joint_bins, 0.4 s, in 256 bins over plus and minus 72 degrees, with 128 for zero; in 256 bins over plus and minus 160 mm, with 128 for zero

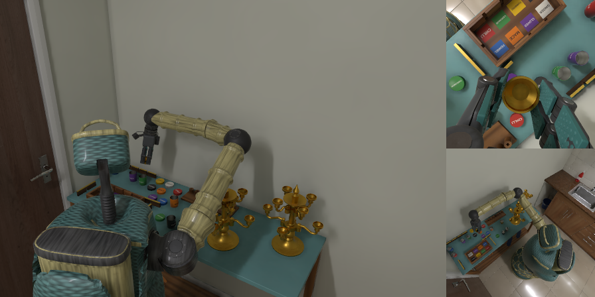R joints 118 21 76 92 -59 -77 -33, 726 100 246, -2 19 -98, 98 17 1, 42. Torso joints 516. Camera -870 -461 1174, 88 9 -46, 13 -99 4

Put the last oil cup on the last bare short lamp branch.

132 144 136 146 133 116 101 75 129
